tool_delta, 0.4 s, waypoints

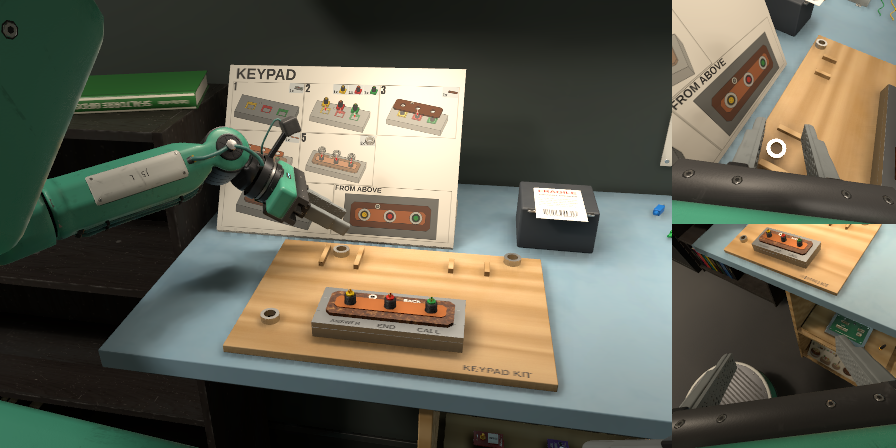R 221 339 323, -37 68 63, 88 4 48, 110. L -11 446 867, 81 57 9, 11 0 -99, 40. Camera 523, -2 46 89, 100 3 0

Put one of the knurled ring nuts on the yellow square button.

R500500500500500500500 L460497528502500499500
